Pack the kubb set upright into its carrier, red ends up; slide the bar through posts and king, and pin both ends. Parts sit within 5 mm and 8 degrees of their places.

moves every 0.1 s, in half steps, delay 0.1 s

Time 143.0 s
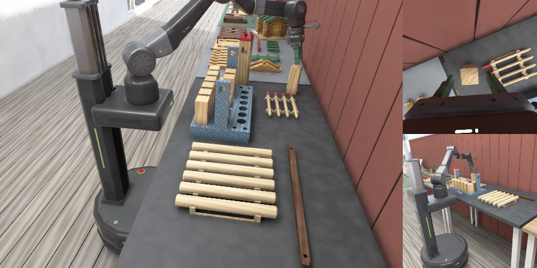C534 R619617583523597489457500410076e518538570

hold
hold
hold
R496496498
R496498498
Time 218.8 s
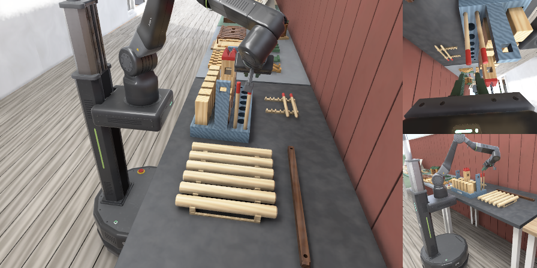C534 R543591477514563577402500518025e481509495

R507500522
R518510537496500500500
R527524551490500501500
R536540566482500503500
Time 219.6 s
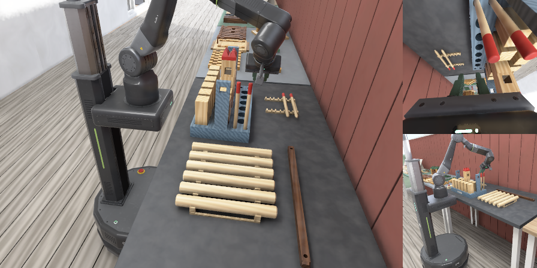C534 R557606500511579560402500518028e487507510

R544560576466500506500
R546558576464498504500
R546556576464498504500
R548552577464500504500
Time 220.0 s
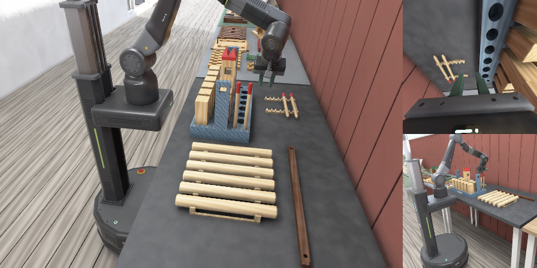C534 R569620518506594535401500516028e494509523

R550548577464500506500
R552544577464500506500
R554538579464500504500
R554532579464500504500
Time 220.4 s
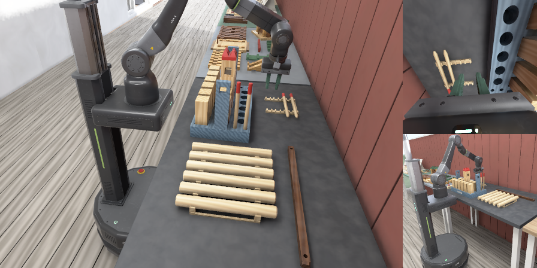C534 R580630535501600508401500516028e504515538

R556530579466500504500
R556530579466500504500
R556532579468498504500
R554532577470498504500
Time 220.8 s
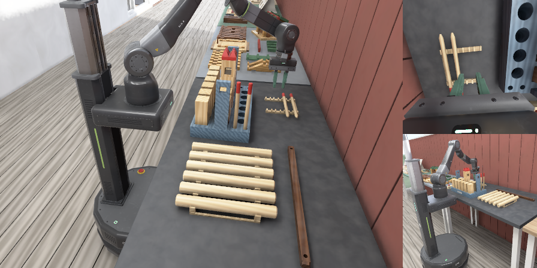C534 R591636550498599486401500515028e515527555

R552534573472500504500
R543534562476500503500
R533532548482500503500
R520526529488500501500
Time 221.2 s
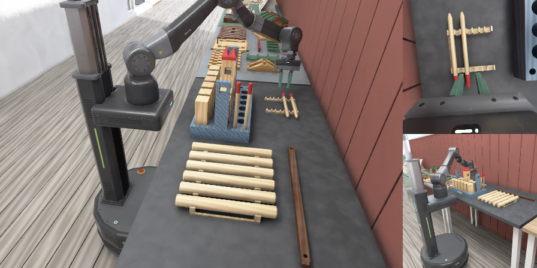C534 R602644565495595468401500515028e523545568

R509520514
R502510504
hold
hold
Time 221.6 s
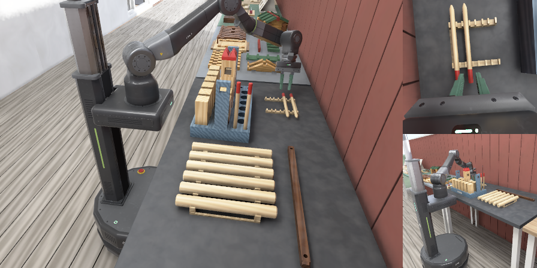C534 R603646566495594467401500515028e525549570

hold
hold
R498498496
R500498494
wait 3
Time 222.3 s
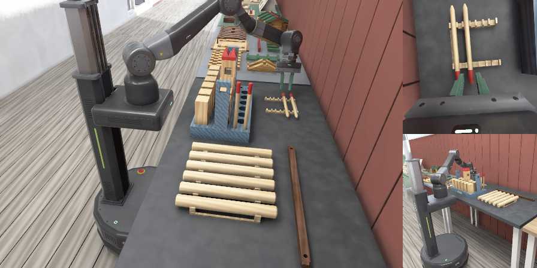C534 R603646565495594467401500515028e525549570

R496506500
R494518500498498502500
R496534500
R498542500500500500500
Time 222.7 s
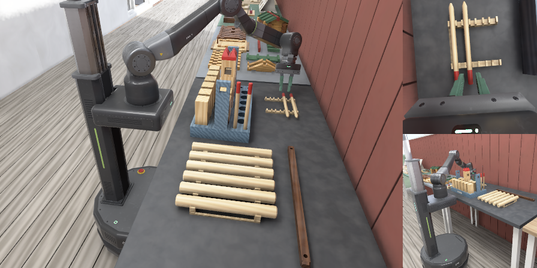C534 R603651566494594466401499515028e526551570

R498536498
R496526498
hold
R498502498
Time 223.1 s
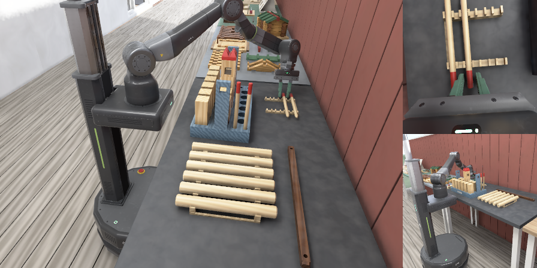C534 R602656566495594466401500515028e528554571

hold
R498498498500500500473
hold
hold
hold
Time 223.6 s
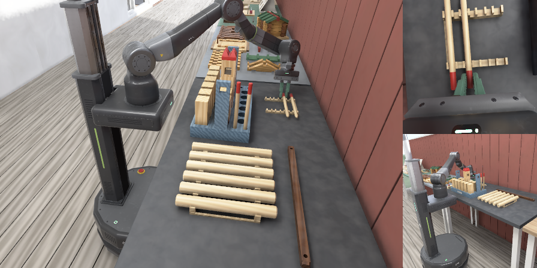C534 R603656565495594466401500515013e528554571

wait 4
R498488498
R498476500502500500500
R498460500508500500500
R498446502516498499500
